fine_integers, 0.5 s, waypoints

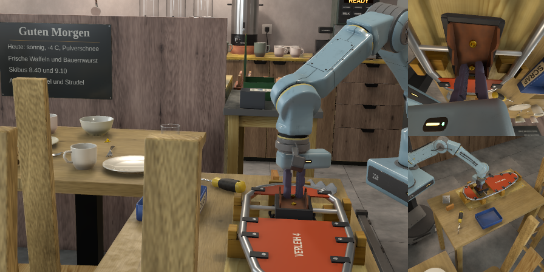R 609 329 75, 1 0 -100, 100 -6 1, 14. Base. Camera 1077 1417 445, -25 -95 -21, -97 25 2
60872,32893,7545,22837,21469,62,1403,0,0,0

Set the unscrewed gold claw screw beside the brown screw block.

60646,32255,7577,30675,6752,78,1402,13,18,-2
